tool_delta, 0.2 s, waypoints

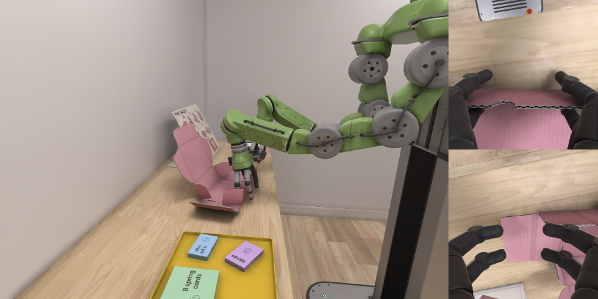R 141 356 1109, -18 98 -6, -27 -11 -96, 47, tips 18 -31 131, 18 31 131, -18 31 131, -18 -31 130. L 95 396 889, 24 97 -7, -29 0 -96, 84, tips 18 51 147, 18 -50 146, -18 -50 146, -18 50 146. Base. Camera 418, 0 26 96, 100 -1 0

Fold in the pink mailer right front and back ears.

R525501493517502500501t500501499i500500500m500500500r500501500 L501501518500504500499t501499500i500500500m500496502r500496502 B500500500
